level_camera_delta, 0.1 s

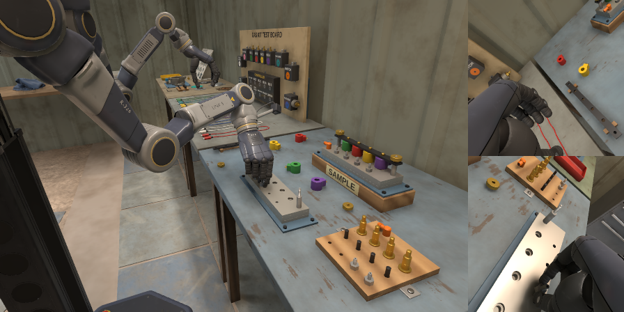R 58 379 671, 1 100 0, 33 0 -94, 3, tips 14 34 125, 16 58 125, 6 45 63, -10 43 56, -22 42 51. L -116 174 1055, 0 100 0, -99 0 -15, 39, tips 15 -20 124, 21 -75 125, 4 -74 125, -12 -75 122, -27 -77 109. Base. Camera 425, -2 41 91, 100 5 0

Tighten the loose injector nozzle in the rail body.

R501500499500492501502t500498500i500503500m500500500r500500500l501500500 L500500500t500500500i500500500m500500500l500500500 B500500500
